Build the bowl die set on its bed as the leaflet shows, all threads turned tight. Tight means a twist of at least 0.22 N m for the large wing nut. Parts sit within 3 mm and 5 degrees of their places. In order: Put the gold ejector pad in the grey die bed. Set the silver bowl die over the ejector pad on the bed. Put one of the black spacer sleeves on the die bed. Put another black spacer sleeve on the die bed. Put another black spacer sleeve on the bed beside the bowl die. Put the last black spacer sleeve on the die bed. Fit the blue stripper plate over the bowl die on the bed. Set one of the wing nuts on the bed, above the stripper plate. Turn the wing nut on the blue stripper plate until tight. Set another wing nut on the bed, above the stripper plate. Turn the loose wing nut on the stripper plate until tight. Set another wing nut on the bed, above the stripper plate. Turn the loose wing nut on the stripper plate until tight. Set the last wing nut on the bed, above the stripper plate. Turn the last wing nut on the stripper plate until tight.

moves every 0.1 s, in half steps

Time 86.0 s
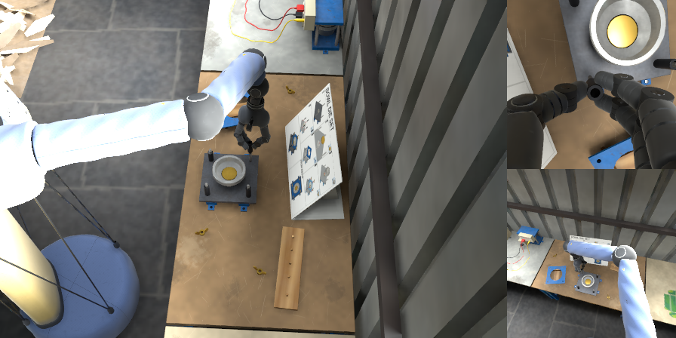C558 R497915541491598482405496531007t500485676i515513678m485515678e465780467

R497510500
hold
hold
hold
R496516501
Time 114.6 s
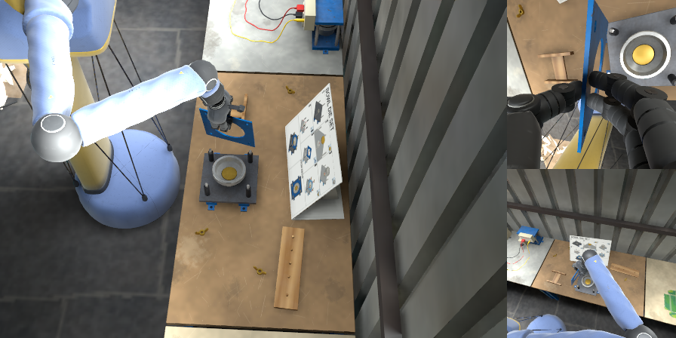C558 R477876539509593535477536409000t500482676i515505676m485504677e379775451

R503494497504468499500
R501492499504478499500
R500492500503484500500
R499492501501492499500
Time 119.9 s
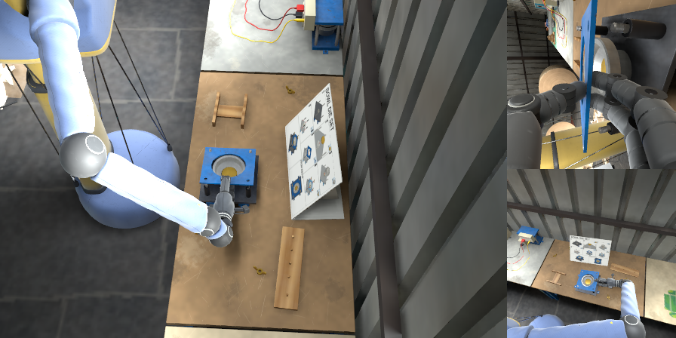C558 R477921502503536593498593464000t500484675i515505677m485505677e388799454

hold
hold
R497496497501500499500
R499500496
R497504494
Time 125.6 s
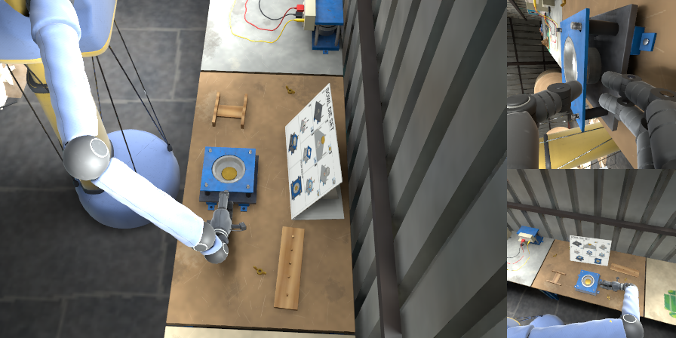C558 R475928490509540591496592460022t500477676i515522678m485521678e387802454

R471462475472534505500
R468458478469540508500
R469454479467544509500
R469454479466546513500
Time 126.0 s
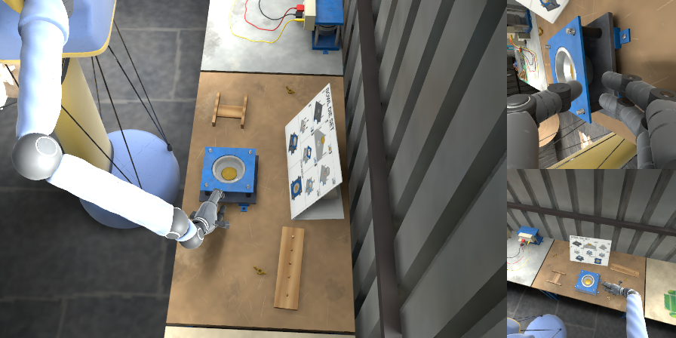C558 R470921484529560575478580444022t500477676i515522678m485521678e359789447

R468454478467546517500
R471454478468546519500
R472458479471544522500e421486503
R475462482475538521500e443494504
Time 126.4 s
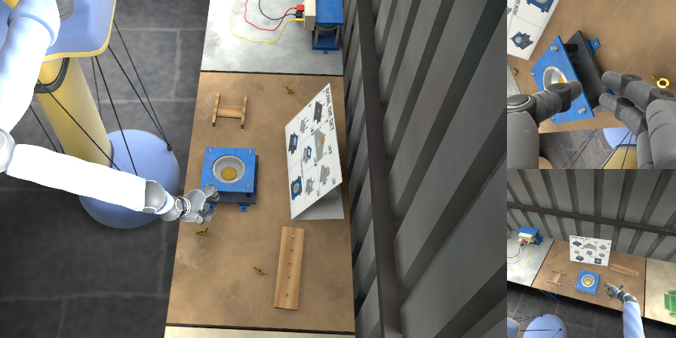C558 R464913478540579546448561440022t500477676i515522678m485521678e335783447

R481470485483530516500
R486480491488520511500
hold
hold
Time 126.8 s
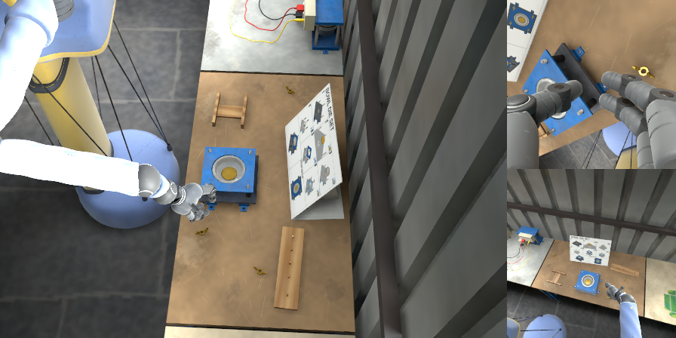C558 R461909475539586532434551445022t500477676i515522678m485521678e329782448

hold
hold
Rt500499501i500501501m500502501
Rt500487505i500513504m500514504
Rt500464508i500531506m500534506
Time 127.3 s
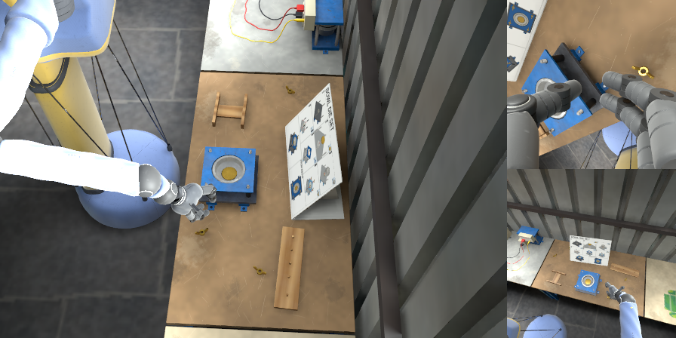C558 R461909475539586532434550444029t500474678i515525679m485525680e329782448

R499496501t500446503i500552503m500553503
Rt500449497i500553498m500553497
Rt500465493i500535495m500537494
Rt500484495i500520494m500519494
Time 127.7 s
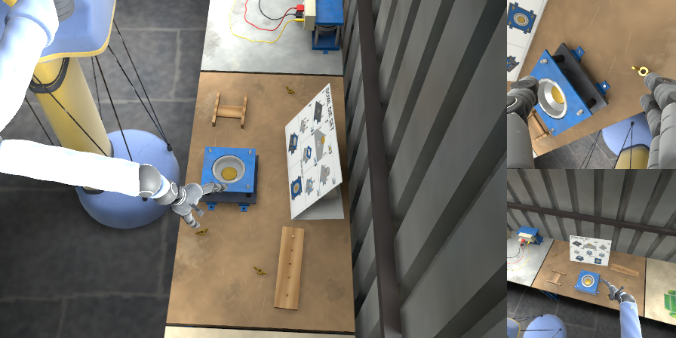C558 R461909475539586532434550444145t500415680i515582681m485583681e329782448

Rt500492497i500509497
hold
R497494503499502501500t500504499i500495500m500495500
R497484503500508503500t500512500i500488500m500488500
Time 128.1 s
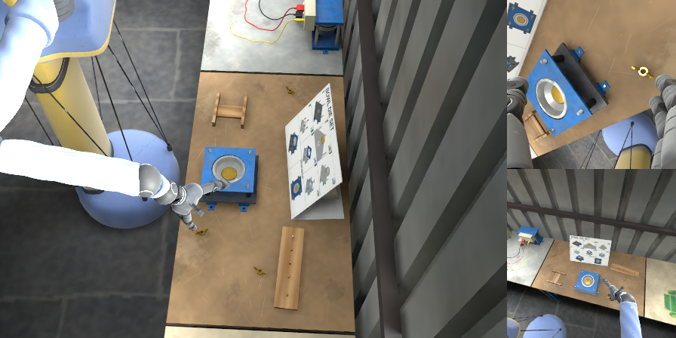C558 R461909475539587532433550445153t500409677i515589679m485589678e329782448

R496482501498518504500m500488500
R493502501494534508500t500510499i500490499m500490499
R489524500493548513500t500507499i500490499m500489499
R489536500494556514500t500506500i500489500m500489500
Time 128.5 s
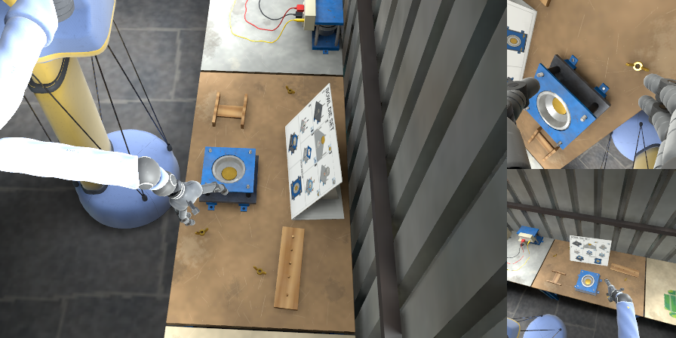C558 R460910475539590520419544461127t500424677i515573678m485573678e329782448

R492536497494560514500t500506500i500488500m500488500e528510498
R492538500495562515500t500507500i500488500m500487500e543514496
R490538498497560517500t500508500i500488500m500488500
R490538498500560517500t500508500i500488500m500488500
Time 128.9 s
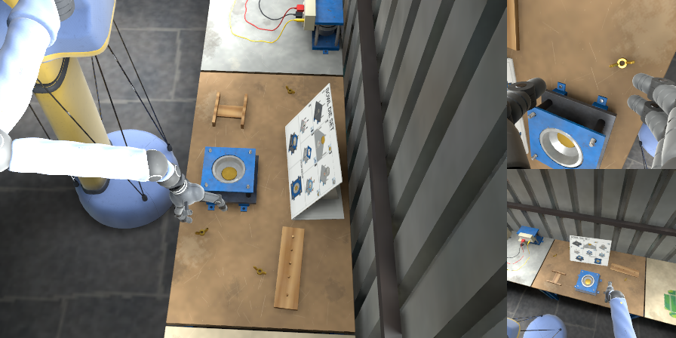C558 R458919473533594501406533500105t500432677i515559678m485558678e337784447

R492536497501560516500t500508500i500488500m500488499
R492538497502560517500t500509500i500488496m500488495
R492538494505560517500t500509500i500488490m500488489
R490538495507560516500t500510500i500487484m500486484
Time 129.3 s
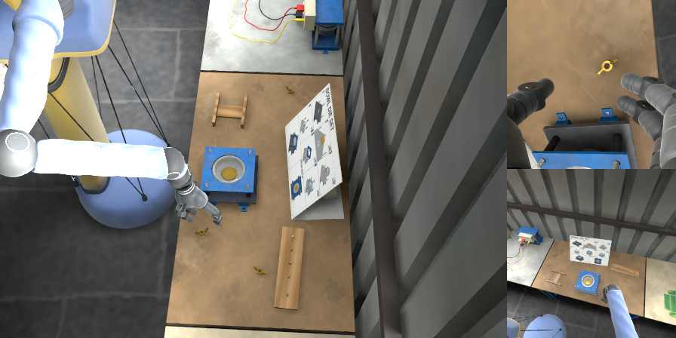C558 R456928471519598492412521542078t500442677i515543674m485542673e352786447

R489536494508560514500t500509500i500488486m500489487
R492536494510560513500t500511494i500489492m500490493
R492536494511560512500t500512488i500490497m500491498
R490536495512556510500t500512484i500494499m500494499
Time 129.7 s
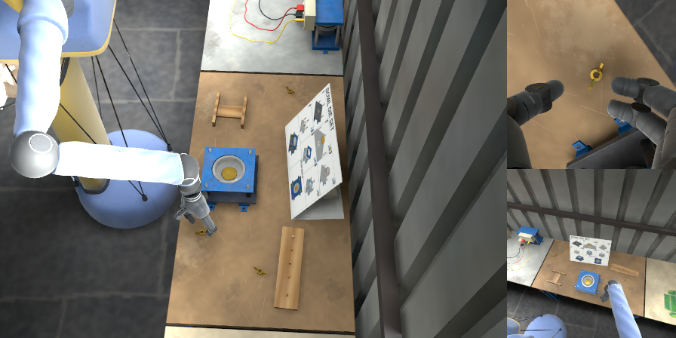C558 R455937470506600494438509578050t500456671i515529661m485529660e363789448

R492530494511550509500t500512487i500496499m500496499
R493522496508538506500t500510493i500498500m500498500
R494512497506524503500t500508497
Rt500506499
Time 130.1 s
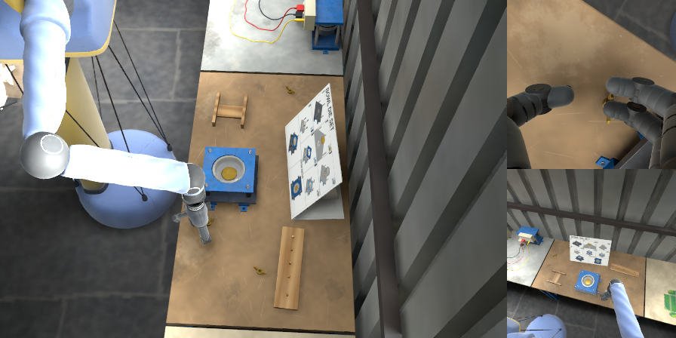C558 R453943469500600500463500593033t500470658i515525660m485525660e367791448

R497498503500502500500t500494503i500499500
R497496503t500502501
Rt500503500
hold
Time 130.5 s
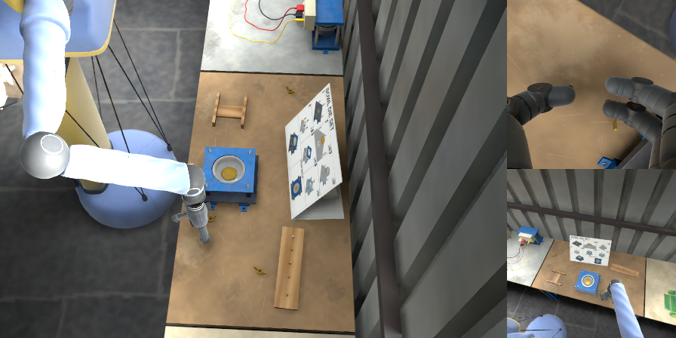C558 R453943469500600500464500593031t500471660i515524660m485525660e367791448

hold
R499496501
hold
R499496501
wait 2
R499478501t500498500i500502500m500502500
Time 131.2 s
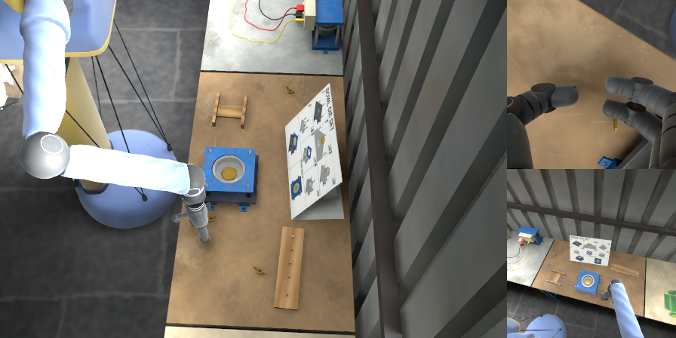C558 R453943469500600500463500593028t500474659i515524660m485525660e368791448

R500456503500504500500
R500440506500516500500i500502500
R500438508500528500500t500497500i500504500m500504500
R503462511500544500500m500503500
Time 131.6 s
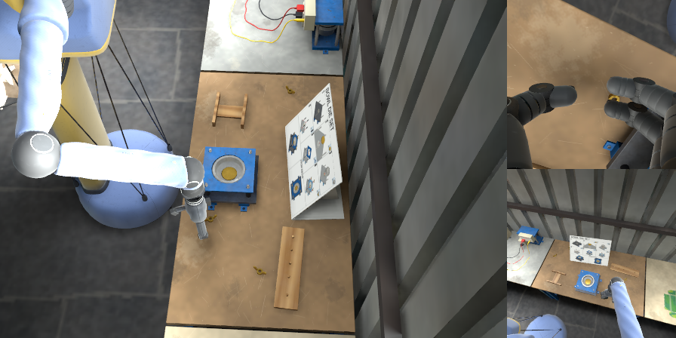C558 R453934469500600500471500596032t500472659i515526660m485526660e363788448

R504488513500556500500
R505502514500562500500
R504502513500562500500
R504502513500562500500
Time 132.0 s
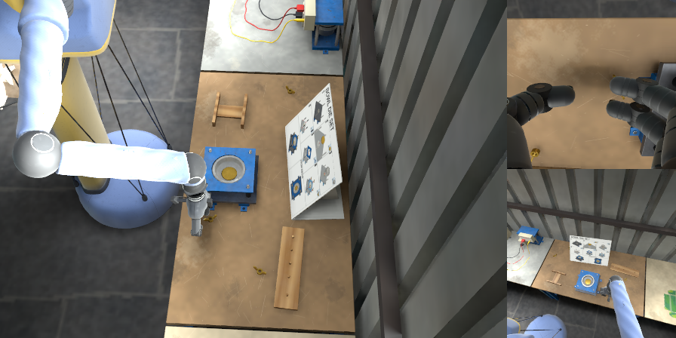C558 R455932471500600500517500598037t500470659i515529660m485529660e364789448

R502502514501562499500
R502502514501562499500e514500500
R504500513500562500500e514498500
R507500513500562500500e516502502
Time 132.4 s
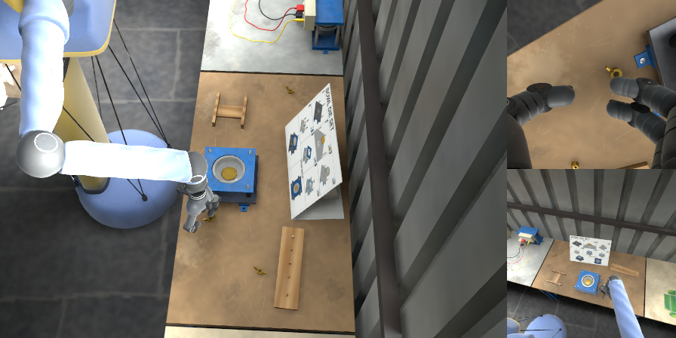C558 R456932474500600500555500584037t500470659i515529660m485529660e366789448

R502502514500562500500e513504502
R501502513500562500500
R501502513500562500500
R503502511500562500500
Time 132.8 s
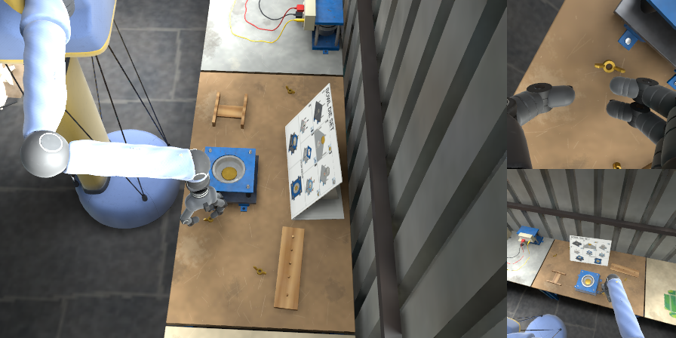C558 R457934476500600500589500545037t500470659i515529660m485529660e368790448

R504502513499560499500
R505502514500560497500
R504502516501562499500
R502500514500562500500
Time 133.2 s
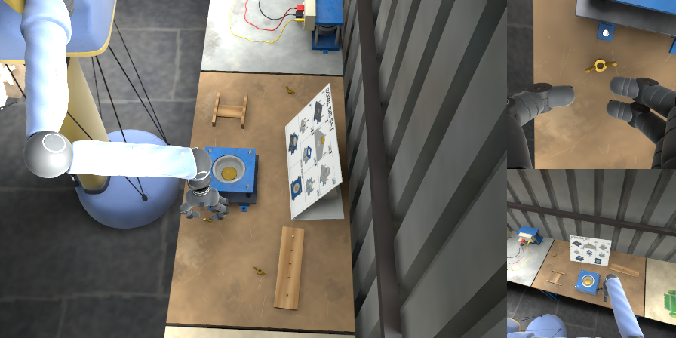C558 R458935478500600500600500507037t500470659i515529660m485529660e370791449

R504500513500562500500
R504502513500562500500
R504504513501560499500
R503510511501556499500e517502503
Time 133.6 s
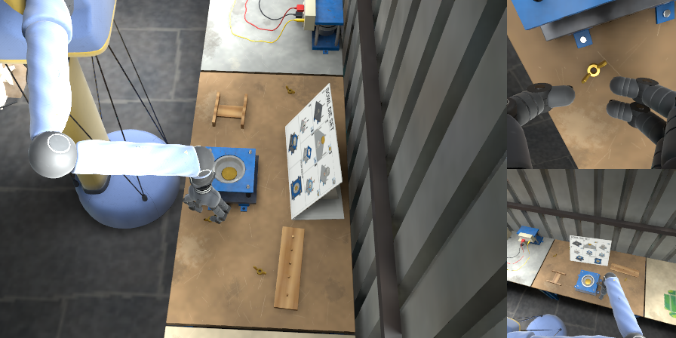C558 R459936481500600500590500456037t500470659i515529660m485529660e372792449

R501518510500548500500
R503524509499530499500
R497530506500512500500
R497518503
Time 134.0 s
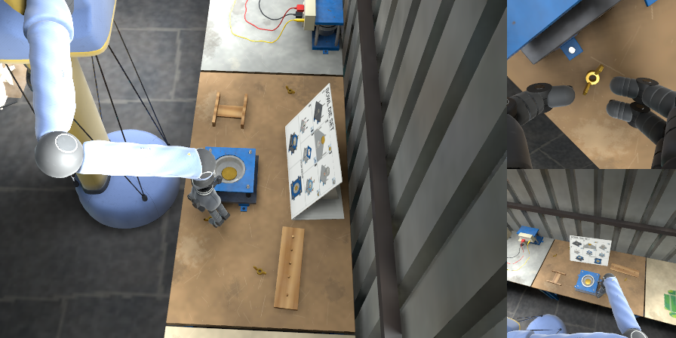C558 R460942482500600500577500436037t500470659i515529660m485529660e376793450

R499502501
hold
R497496503499500499500
hold
